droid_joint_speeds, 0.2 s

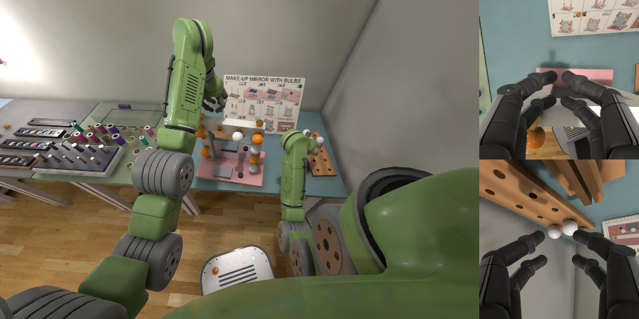R joints 17 -5 20 114 113 109 80, 481 -459 902, 36 -66 -66, 83 55 -10, 35, tips 19 -25 147, 18 25 147, -18 25 146, -18 -25 147. L joints -26 39 69 18 130 134 -139, 629 -72 1090, 31 -15 -94, -43 -90 0, 4, tips 19 10 146, 18 -10 146, -18 -11 147, -18 10 146. Torso joints 637. Base. Camera 103 -21 1473, 55 -15 -82, -27 -96 0

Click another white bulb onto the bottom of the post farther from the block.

[0.49, 1.23, -0.03, -1.37, -0.15, 0.85, 0.26, 0.73, 0.000, 0.000, 0.000, 0.000, 0.000, 0.000, 0.000, 0.000, 0.000, 0.000, 0.000, 0.000, 0.00, -0.01, 0.01, 0.00, -0.01, 0.01, 0.00, 0.96, 0.000, 0.000, 0.000, 0.000, 0.000, 0.000, 0.000, 0.000, 0.000, 0.000, 0.000, 0.000, 0.000, 0.000, 0.000, 0.00]
